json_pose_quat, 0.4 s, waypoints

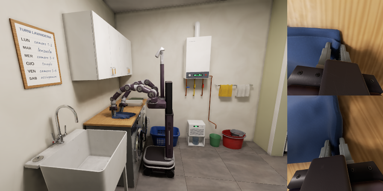R 541 24 902, 10 57 -81, 94 -32 -11, 24. L 584 190 898, -3 18 -98, 98 -19 -7, 24. Base. Camera -83 1735 1484, 16 -97 -19, -99 -15 -3
{"right": {"position": [0.541, 0.024, 0.902], "rotation": [0.219, -0.785, -0.539, -0.214], "gripper": 0.024}, "left": {"position": [0.584, 0.190, 0.898], "rotation": [0.082, -0.771, -0.630, -0.047], "gripper": 0.024}, "base": [0.000, 0.000, 0.000]}

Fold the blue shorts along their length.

{"right": {"position": [0.534, 0.027, 0.900], "rotation": [0.216, -0.784, -0.540, -0.216], "gripper": 0.014}, "left": {"position": [0.577, 0.191, 0.896], "rotation": [0.082, -0.771, -0.630, -0.049], "gripper": 0.017}}
